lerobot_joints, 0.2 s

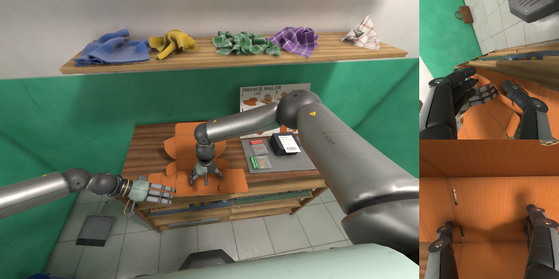R joints 88 10 -119 88 -60 -1 78, 494 -33 817, 0 0 -100, -1 100 0, 126, tips 0 -76 145, 23 74 147, 0 74 147, -23 75 147. L joints 65 66 -101 111 -29 22 18, 402 141 874, -4 -79 -61, 37 55 -75, 48, tips 0 34 145, 23 -32 147, 0 -32 147, -23 -32 147. Torso joints 781. Base. Head -7 48. Camera 131 -7 1506, 66 -8 -74, -12 -99 0
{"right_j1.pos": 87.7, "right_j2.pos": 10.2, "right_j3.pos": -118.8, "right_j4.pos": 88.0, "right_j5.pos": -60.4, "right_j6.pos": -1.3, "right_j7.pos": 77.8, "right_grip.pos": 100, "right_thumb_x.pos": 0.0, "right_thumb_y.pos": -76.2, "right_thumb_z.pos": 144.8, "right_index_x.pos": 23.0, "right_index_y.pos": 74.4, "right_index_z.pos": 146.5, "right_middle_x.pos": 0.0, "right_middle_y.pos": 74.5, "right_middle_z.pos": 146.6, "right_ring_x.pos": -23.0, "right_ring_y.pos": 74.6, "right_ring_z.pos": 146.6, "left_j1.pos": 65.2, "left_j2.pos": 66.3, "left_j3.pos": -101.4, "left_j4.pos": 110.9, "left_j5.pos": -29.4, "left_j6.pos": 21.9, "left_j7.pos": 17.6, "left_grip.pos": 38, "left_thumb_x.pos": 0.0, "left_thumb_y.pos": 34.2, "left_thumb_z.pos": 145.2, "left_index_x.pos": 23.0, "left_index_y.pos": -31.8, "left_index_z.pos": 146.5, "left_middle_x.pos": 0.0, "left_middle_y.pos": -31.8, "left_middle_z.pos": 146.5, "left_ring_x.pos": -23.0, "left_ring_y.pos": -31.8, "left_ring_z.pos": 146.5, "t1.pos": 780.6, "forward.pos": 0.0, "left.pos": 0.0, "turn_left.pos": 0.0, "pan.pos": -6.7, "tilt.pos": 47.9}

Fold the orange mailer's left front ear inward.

{"right_j1.pos": 86.7, "right_j2.pos": 9.3, "right_j3.pos": -119.6, "right_j4.pos": 87.1, "right_j5.pos": -60.3, "right_j6.pos": -1.3, "right_j7.pos": 77.2, "right_grip.pos": 93, "right_thumb_x.pos": 0.0, "right_thumb_y.pos": -60.2, "right_thumb_z.pos": 149.8, "right_index_x.pos": 23.0, "right_index_y.pos": 68.0, "right_index_z.pos": 148.5, "right_middle_x.pos": 0.0, "right_middle_y.pos": 66.4, "right_middle_z.pos": 149.6, "right_ring_x.pos": -23.0, "right_ring_y.pos": 67.4, "right_ring_z.pos": 149.3, "left_j1.pos": 66.3, "left_j2.pos": 63.4, "left_j3.pos": -99.7, "left_j4.pos": 110.4, "left_j5.pos": -30.4, "left_j6.pos": 20.9, "left_j7.pos": 20.6, "left_grip.pos": 38, "left_thumb_x.pos": 0.0, "left_thumb_y.pos": 33.6, "left_thumb_z.pos": 145.1, "left_index_x.pos": 23.0, "left_index_y.pos": -32.1, "left_index_z.pos": 146.6, "left_middle_x.pos": 0.0, "left_middle_y.pos": -32.1, "left_middle_z.pos": 146.6, "left_ring_x.pos": -23.0, "left_ring_y.pos": -32.1, "left_ring_z.pos": 146.6, "t1.pos": 779.8, "forward.pos": 0.0, "left.pos": 0.1, "turn_left.pos": 0.0, "pan.pos": -6.7, "tilt.pos": 47.9}
